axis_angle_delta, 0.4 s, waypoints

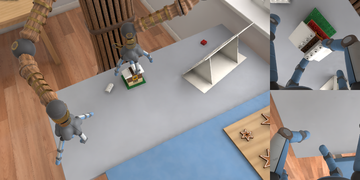R 719 -508 123, 0 0 -100, 79 61 0, 41, tips 0 -31 179, 144 0 159, 0 30 178, -146 0 158. L 436 -53 130, 0 0 -100, -100 4 0, 57, tips 0 38 178, 116 0 177, -1 -39 177, -115 0 177. Base. Camera 1342 -358 1197, -56 18 -81, 42 90 -9

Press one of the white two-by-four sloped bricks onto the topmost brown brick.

right position: 0.0 0.0 0.1; index: 0.2 0.0 -0.2; middle: 0.0 0.0 0.0; ring: 0.0 0.0 0.0
left position: 0.0 0.1 0.2; rotation: 0.45 0.28 0.85 0.3; gripper: 4.3; thumb: 0.0 -0.9 -0.4; index: 0.0 0.0 0.0; middle: 0.0 1.4 -0.5; ring: -0.1 0.0 0.0
base: 0.0 0.0 0.0
